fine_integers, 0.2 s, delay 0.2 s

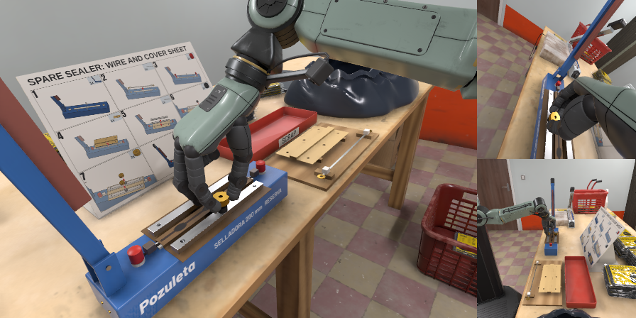R 91 550 100, 1 0 -100, -69 72 0, 16, tips 21 38 149, 30 72 150, 8 74 149, -14 51 67. Base. Camera -239 406 352, 83 28 -48, 27 -96 -9
9071,54995,10044,-11746,29064,-6,1580,2065,3794,14859,3043,7184,14988,791,7385,14936,-1352,5135,6713,0,0,0

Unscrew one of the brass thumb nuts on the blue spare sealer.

9015,55178,10083,-20751,23669,-58,88,2073,5283,14441,2922,6525,14783,768,6800,14749,-1348,5096,6733,13,-1,1
